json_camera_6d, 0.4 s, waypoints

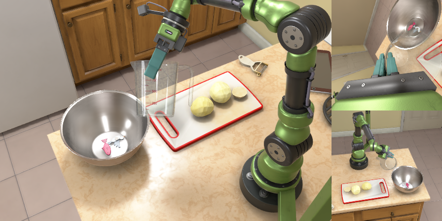R -37 -96 888, -43 89 16, 6 -15 99, 9. Camera 930, 0 -64 -77
{"arm": {"position": [-0.037, -0.096, 0.888], "rotation": [-0.899, -0.437, -0.013, 0.059, -0.150, 0.987], "gripper": 0.009}}

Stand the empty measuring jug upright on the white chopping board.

{"arm": {"position": [0.007, -0.065, 0.925], "rotation": [-0.891, -0.433, -0.135, 0.149, -0.560, 0.815], "gripper": 0.007}}
